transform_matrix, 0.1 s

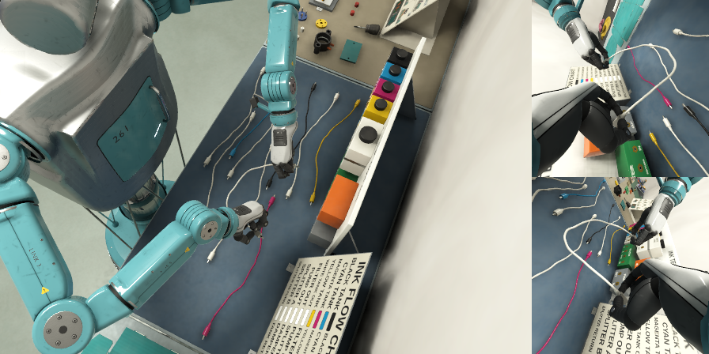R 473 -65 161, 40 -11 -91, 26 97 0, 1, tips 18 35 106, 18 57 108, 7 45 63. L 473 136 160, 40 10 -91, -24 97 0, 1, tips 18 -35 106, 19 -57 108, 7 -45 62. Base. Camera 571 -343 1088, -14 41 -90, 90 43 6
right matrix: -0.878 0.261 0.401 0.473 0.238 0.965 -0.107 -0.065 -0.415 0.002 -0.910 0.161; gripper: 0.001; thumb: 0.018 0.035 0.106; index: 0.018 0.057 0.108; middle: 0.007 0.045 0.063
left matrix: -0.883 -0.240 0.404 0.473 -0.219 0.971 0.100 0.136 -0.416 0.000 -0.909 0.160; gripper: 0.001; thumb: 0.018 -0.035 0.106; index: 0.019 -0.057 0.108; middle: 0.007 -0.045 0.062
base: 0.000 0.000 0.000

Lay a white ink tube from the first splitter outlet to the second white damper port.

right matrix: -0.904 0.110 0.413 0.472 0.102 0.994 -0.043 -0.050 -0.415 0.003 -0.910 0.160; gripper: 0.000; thumb: 0.019 0.042 0.103; index: 0.020 0.049 0.102; middle: 0.007 0.044 0.063
left matrix: -0.904 -0.086 0.419 0.472 -0.077 0.996 0.037 0.124 -0.420 0.001 -0.907 0.160; gripper: 0.000; thumb: 0.019 -0.043 0.102; index: 0.020 -0.049 0.103
